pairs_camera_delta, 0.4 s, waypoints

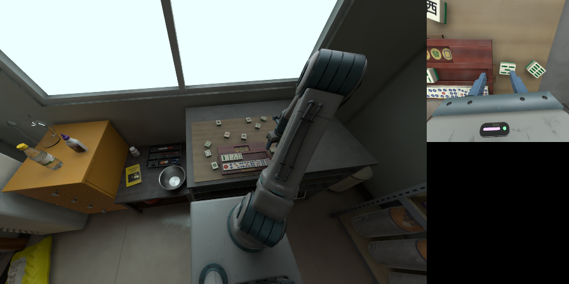R 341 27 819, -1 61 79, 98 -17 14, 53. Base. Camera 735, 0 -61 -79

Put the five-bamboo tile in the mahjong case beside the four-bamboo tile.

position x=+24 y=+1 z=+11 rotation rx=+0.0 ry=+6.8 rz=+8.1 grip=+1
